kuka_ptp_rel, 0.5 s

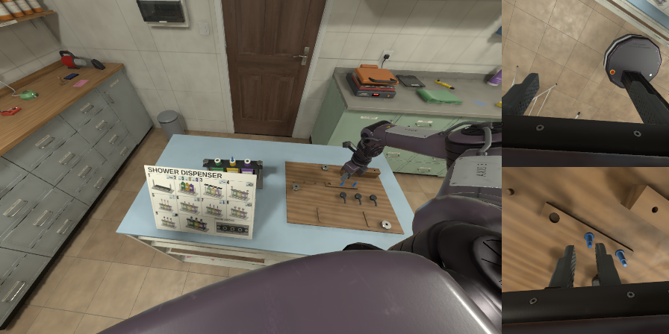R joints 86 68 -126 60 -53 17 77, 423 -596 85, 0 0 -100, 20 -98 0, 24. L joints 17 137 -17 111 -76 43 103, 325 482 458, 0 0 -100, 0 -100 0, 110. Torso joints 907. Base. Head -17 52. Camera 126 -24 751, 59 -18 -79, -30 -95 0

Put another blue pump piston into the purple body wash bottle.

R: PTP_REL {A1 -0.90, A2 -0.07, A3 -0.18, A4 -1.62, A5 0.73, A6 1.11, A7 -0.92}
L: PTP_REL {A1 0.09, A2 0.02, A3 0.01, A4 0.09, A5 -0.03, A6 0.01, A7 0.04}
